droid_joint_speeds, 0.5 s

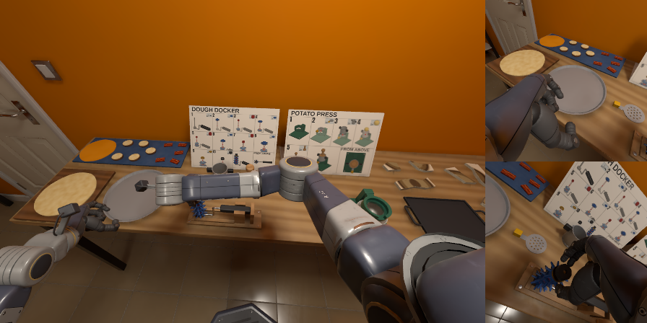R joints -4 69 -86 78 32 -95 98, 502 72 141, 0 0 -100, 95 -31 0, 40, tips 12 19 124, 24 74 125, 6 74 125, -10 42 59, -21 40 54. L joints 104 51 -100 116 41 -48 64, 465 314 170, 37 -49 -79, -81 -59 -1, 29, tips 16 -16 107, 16 -77 107, 6 -44 74, -10 -40 66, -22 -39 60. Torso joints 692. Base. Head -12 46. Camera 112 -15 695, 68 -15 -72, -21 -98 0

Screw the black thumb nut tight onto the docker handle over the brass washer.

[0.02, 0.05, 0.07, 0.05, 0.04, -0.07, -0.03, 0.58, 0.004, 0.002, 0.000, 0.000, 0.000, 0.000, 0.000, 0.000, 0.000, 0.000, -0.002, 0.008, -0.001, 0.000, 0.002, 0.00, 0.00, 0.00, 0.00, 0.00, 0.00, 0.00, 0.69, 0.000, 0.000, 0.000, 0.000, 0.000, 0.000, 0.000, 0.000, 0.000, 0.000, 0.000, 0.000, 0.000, 0.000, 0.000, 0.000, 0.000, 0.000, 0.000, 0.00, 0.00]
